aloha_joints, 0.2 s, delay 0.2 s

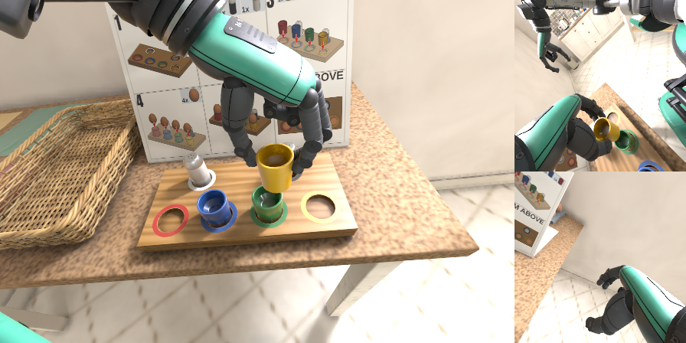R joints 130 68 -75 115 -93 89 -140, 537 -237 981, -1 0 -100, 99 13 -1, 63, tips 15 8 125, 24 85 126, 7 85 125, -10 40 66, -21 39 60. L joints 129 63 -79 127 120 -69 -11, 407 79 929, 0 0 -100, -18 98 0, 36, tips 15 -18 124, 24 -69 125, 7 -69 125, -10 -43 56, -22 -42 51. Torso joints 81. Base. Head 19 28. Camera 245 30 1095, 61 29 -74, 30 -95 -12
[2.253, 1.092, -1.382, 2.224, 2.098, -1.204, -0.190, 0.38, 0.015, -0.018, 0.124, 0.024, -0.069, 0.125, 0.007, -0.069, 0.125, -0.010, -0.043, 0.056, -0.022, -0.042, 0.051, 2.276, 1.184, -1.305, 2.004, -1.629, 1.545, -2.442, 0.65, 0.015, 0.008, 0.125, 0.024, 0.085, 0.126, 0.007, 0.085, 0.125, -0.010, 0.040, 0.066, -0.021, 0.039, 0.060, 0.081, 0.000, 0.000, 0.000, 0.333, 0.482]

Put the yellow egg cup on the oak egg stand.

[2.192, 0.893, -1.437, 2.134, 2.026, -1.115, -0.231, 0.23, 0.015, -0.031, 0.122, 0.023, -0.063, 0.124, 0.006, -0.063, 0.123, -0.011, -0.043, 0.055, -0.021, -0.041, 0.051, 2.275, 1.184, -1.306, 2.005, -1.629, 1.544, -2.440, 0.65, 0.015, 0.007, 0.125, 0.024, 0.085, 0.126, 0.007, 0.085, 0.125, -0.010, 0.040, 0.066, -0.021, 0.039, 0.060, 0.082, 0.000, 0.000, 0.000, 0.333, 0.482]
